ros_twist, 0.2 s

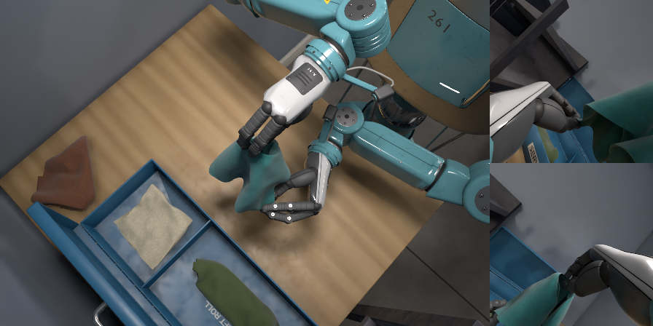R 523 -104 1209, 64 -6 -77, 77 -7 64, 1, tips 15 41 124, 21 58 125, 4 56 126. L 551 -44 1072, 89 -45 6, -45 -89 -1, 0, tips 14 -39 125, 20 -50 126, 4 -49 126. Base. Camera 682 18 1773, -22 -20 -96, -69 72 1

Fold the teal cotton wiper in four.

right_twist: {linear: {x: 0.019, y: -0.020, z: -0.018}, angular: {x: 0.01, y: -0.01, z: 0.02}}
right_gripper: {position: 0.000}
right_thumb: {thumb_x: 0.000, thumb_y: 0.000, thumb_z: 0.000}
right_index: {index_x: 0.000, index_y: 0.000, index_z: 0.000}
right_middle: {middle_x: 0.000, middle_y: 0.000, middle_z: 0.000}
left_twist: {linear: {x: -0.022, y: 0.005, z: 0.004}, angular: {x: 0.08, y: 0.02, z: -0.43}}
left_gripper: {position: 0.000}
left_thumb: {thumb_x: 0.000, thumb_y: 0.000, thumb_z: 0.000}
left_index: {index_x: 0.000, index_y: 0.000, index_z: 0.000}
left_middle: {middle_x: 0.000, middle_y: 0.000, middle_z: 0.000}
cmd_vel: {linear: {x: 0.000, y: 0.000}, angular: {z: 0.00}}
